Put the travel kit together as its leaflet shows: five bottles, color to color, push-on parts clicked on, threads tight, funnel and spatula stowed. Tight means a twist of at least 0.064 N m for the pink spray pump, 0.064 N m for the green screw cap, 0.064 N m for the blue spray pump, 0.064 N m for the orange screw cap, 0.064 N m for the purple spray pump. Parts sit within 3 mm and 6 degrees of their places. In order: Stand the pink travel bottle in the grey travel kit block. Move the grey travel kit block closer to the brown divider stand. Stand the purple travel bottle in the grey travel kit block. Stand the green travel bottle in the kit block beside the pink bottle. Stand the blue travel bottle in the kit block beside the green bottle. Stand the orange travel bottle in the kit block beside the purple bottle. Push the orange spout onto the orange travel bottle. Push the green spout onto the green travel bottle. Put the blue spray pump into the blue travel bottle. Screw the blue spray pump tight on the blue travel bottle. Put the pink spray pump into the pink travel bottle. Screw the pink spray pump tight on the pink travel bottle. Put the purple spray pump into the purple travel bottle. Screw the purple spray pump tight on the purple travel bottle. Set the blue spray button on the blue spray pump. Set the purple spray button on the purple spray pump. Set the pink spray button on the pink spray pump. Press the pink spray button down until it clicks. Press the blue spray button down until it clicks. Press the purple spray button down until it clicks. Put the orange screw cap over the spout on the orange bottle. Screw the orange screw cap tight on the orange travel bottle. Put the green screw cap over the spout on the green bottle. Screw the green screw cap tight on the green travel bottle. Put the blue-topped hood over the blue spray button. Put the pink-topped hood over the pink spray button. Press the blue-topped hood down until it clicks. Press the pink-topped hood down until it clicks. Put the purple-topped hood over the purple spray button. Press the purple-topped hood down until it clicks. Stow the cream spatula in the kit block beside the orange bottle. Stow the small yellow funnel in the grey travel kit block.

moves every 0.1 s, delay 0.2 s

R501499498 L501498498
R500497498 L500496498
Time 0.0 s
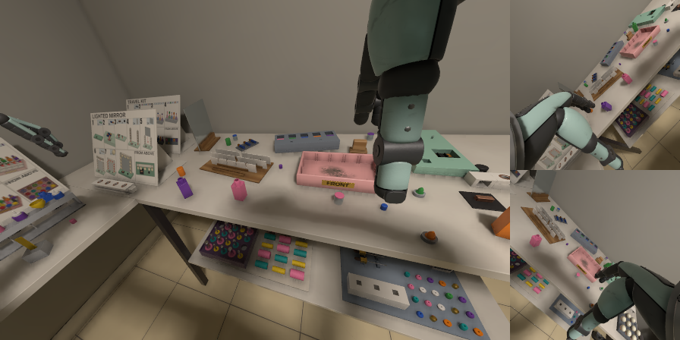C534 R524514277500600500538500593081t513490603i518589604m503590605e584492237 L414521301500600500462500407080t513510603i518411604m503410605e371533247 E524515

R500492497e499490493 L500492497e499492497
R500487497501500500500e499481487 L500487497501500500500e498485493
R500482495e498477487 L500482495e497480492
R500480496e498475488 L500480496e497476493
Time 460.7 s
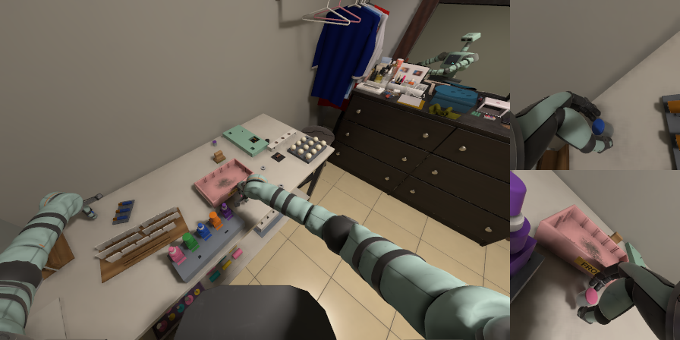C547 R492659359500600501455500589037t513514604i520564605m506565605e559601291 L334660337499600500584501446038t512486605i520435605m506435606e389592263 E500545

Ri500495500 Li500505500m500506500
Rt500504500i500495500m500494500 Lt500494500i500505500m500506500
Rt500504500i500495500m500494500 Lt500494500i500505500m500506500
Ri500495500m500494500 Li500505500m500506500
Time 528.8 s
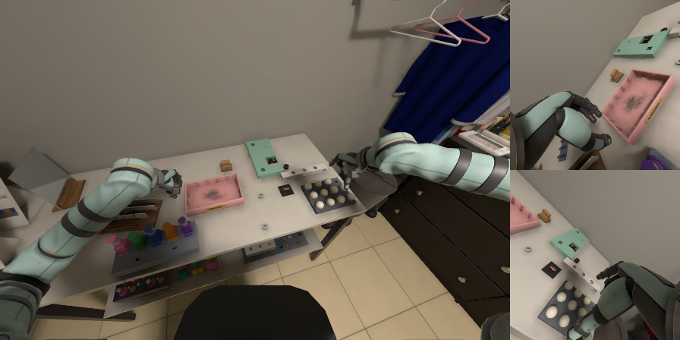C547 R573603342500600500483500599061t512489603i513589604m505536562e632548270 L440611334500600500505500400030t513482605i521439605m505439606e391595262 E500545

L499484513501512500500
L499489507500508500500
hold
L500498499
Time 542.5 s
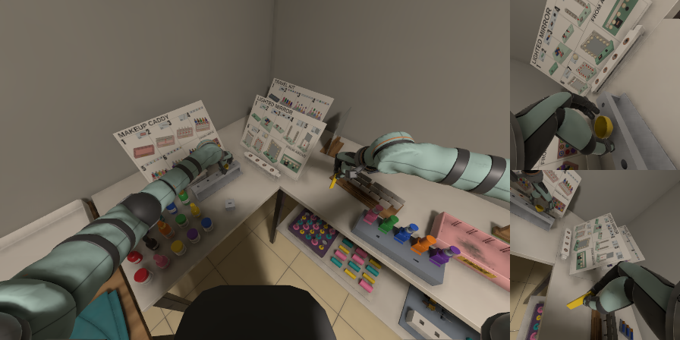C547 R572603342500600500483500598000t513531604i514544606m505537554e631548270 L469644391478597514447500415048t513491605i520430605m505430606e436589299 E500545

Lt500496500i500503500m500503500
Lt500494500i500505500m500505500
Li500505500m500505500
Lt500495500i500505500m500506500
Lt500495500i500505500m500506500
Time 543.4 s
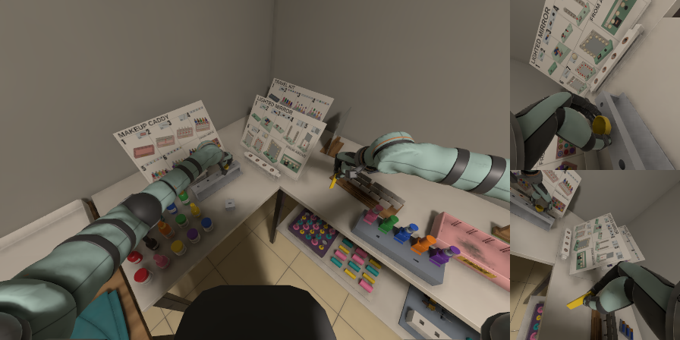C547 R572603342500600500483500598000t513531604i514544606m505537554e631548270 L469644391478597514447500415030t513483605i520439605m505440606e436589299 E500545

Lt500493498i500502499m500503498
Lt500491498m500503498
Li500503499
Lm500504499
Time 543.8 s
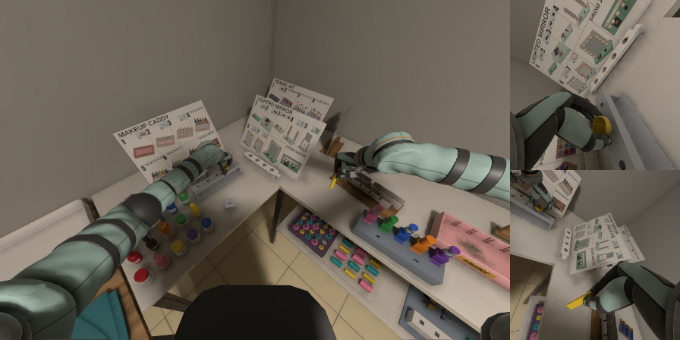C547 R572603342500600500483500598000t513531604i514544606m505537554e631548270 L469644391478597514447500415028t513482605i520441605m505441605e436589299 E500545

hold
hold
L499489499
L500479498
L502471496500498499500
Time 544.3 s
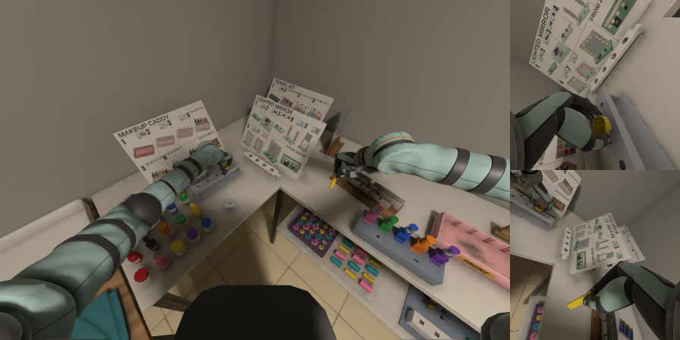C547 R572603342500600500483500598000t513531604i514544606m505537554e631548270 L469644391478597514447500415028t513481604i520441605m505441605e436589299 E500545

L506467492499496499500
L515475483498491498500
L523486475497485497500
L526491471497483496500
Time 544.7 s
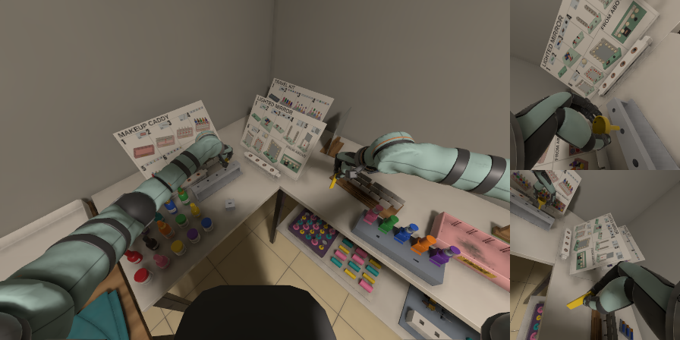C547 R572603342500600500482500598000t513531604i514544606m505537554e632548270 L471632388478597512451500413028t513481604i520441605m505441605e433588299 E500545

L527492470497483496500
L527492471496483497500
L526493471496482497500e519506497
L526493471497482496500e514501500
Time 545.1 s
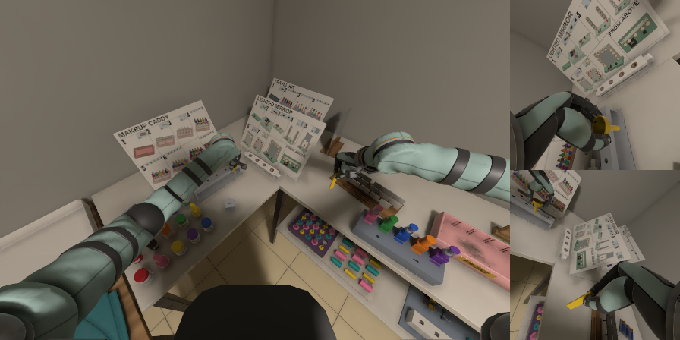C547 R572603342500600500483500598000t513531604i514544606m505537554e631548270 L483628376482598502475498403028t513481604i520441605m505441605e437595296 E500545

L526492471497483496500e514499501
L526492470498483496500e515498501
L526493470499482496500t501493499i499503500m500505499e517499501
L526493471498482495500e519499500
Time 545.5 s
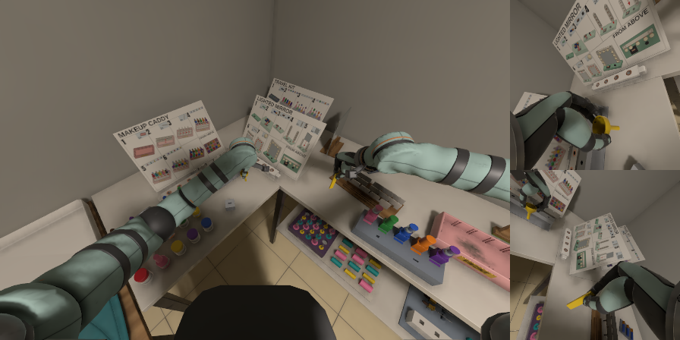C547 R571603342500600500482500598000t513531604i514544606m505537554e631548270 L497625361489599493505494400028t513481604i520441605m505441605e445597295 E500545

L526493471498483495500e521499499
L525493471499483496500e521499498
L523494473499484496500e521499497
L518494479499487496500e517498498
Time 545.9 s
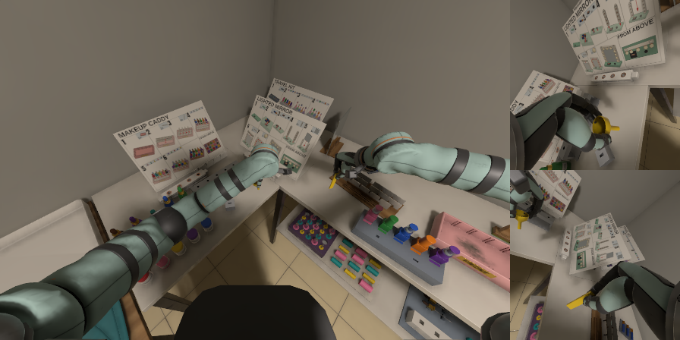C547 R571603342500600500483500598000t513531604i514544606m505537554e631548270 L508623350497599490527491404028t513482605i520441605m505441606e451597294 E500545

L512495485499491497500e511497500
L505497492e506498501
Le502499501
hold
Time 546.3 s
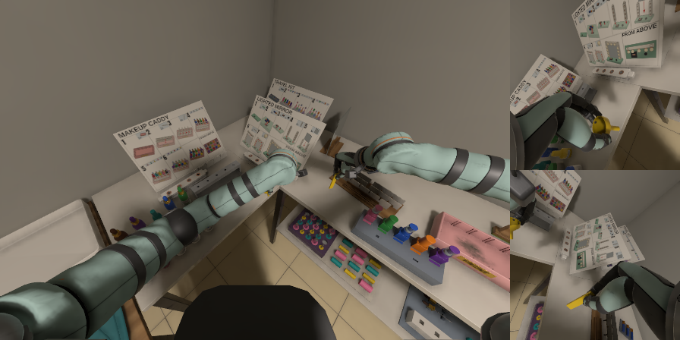C547 R571603342500600500483500598000t513531604i514544606m505537554e631548270 L515622342504599489543489410028t513482605i520441605m505441606e458596294 E500545

hold
hold
B499495500
B496487500
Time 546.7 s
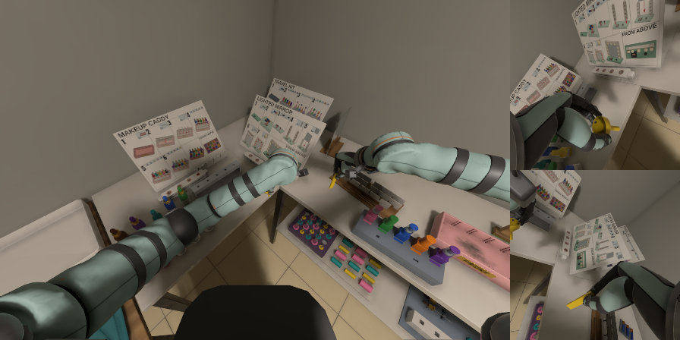C547 R571603342500600500482500598000t513531604i514544606m505537554e631548270 L515621342504599489543488410028t513482605i520441605m505441606e459596293 E500545

R502499498 B493479500
B491470500
R504499497500500501500 B489462500
B486455501
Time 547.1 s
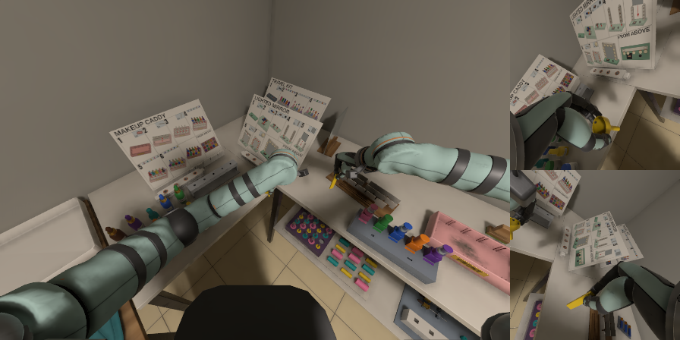C547 R572603341501600500483500598000t513531604i514544606m505537554e632548270 L516621341504599489543488410028t513482605i520441605m505441606e459596293 E500545

B484449501
B483444500
B482440500
B481437500
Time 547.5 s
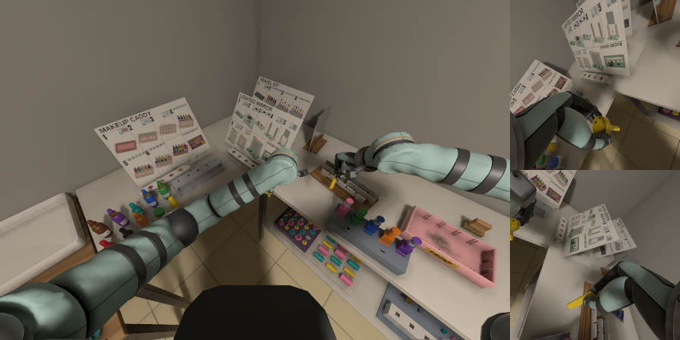C547 R572603341500600500483500598000t513531604i514544606m505537554e629548271 L516621341504599489543488410028t513482605i520441605m505441606e456596294 E500545

B480436500
B480436500
B481437500
B482439501
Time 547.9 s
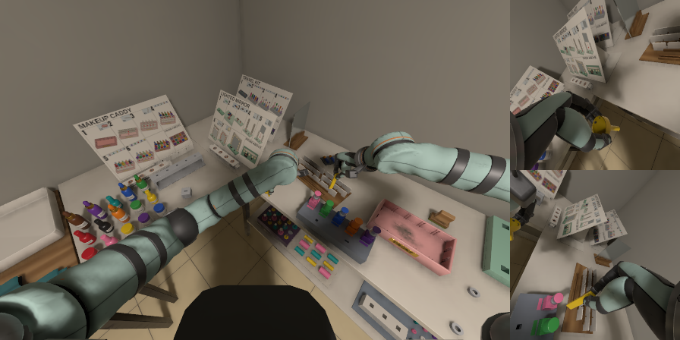C547 R571603342500600500483500598000t513531604i514544606m505537554e627548271 L515621342504599489543488410028t513482605i520441605m505441606e455596294 E500545

B483442501
B484447500
B485453500
B488460500
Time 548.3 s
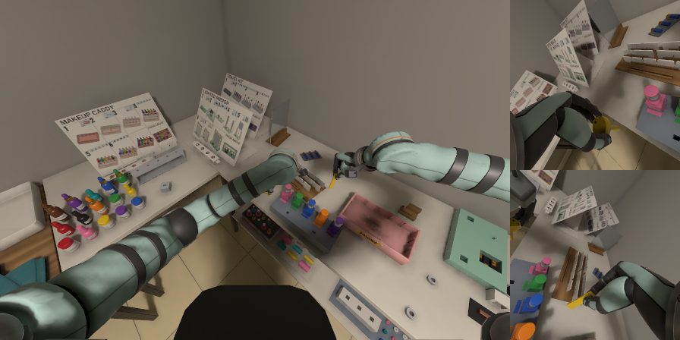C547 R571603342500600500482500598000t513531604i514544606m505537554e630549271 L515621342503599489543488410028t513482605i520441605m505441606e458596294 E500545

B490468500
B492476500
B495484500
L497499499 B498493500
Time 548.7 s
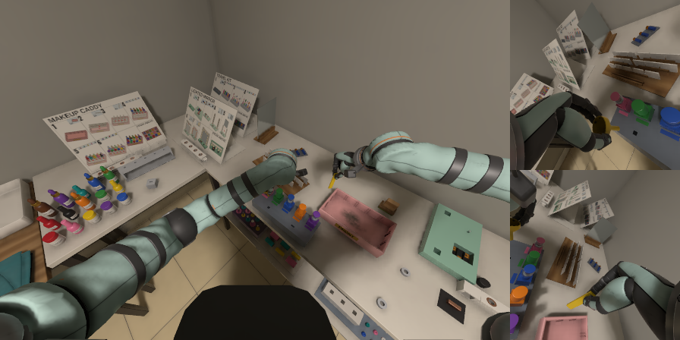C547 R570603342500600500482500598000t513531604i514544606m505537554e629549271 L514621342503599489543488410028t513482605i520441605m505441606e457596294 E500545

hold
hold
hold
hold
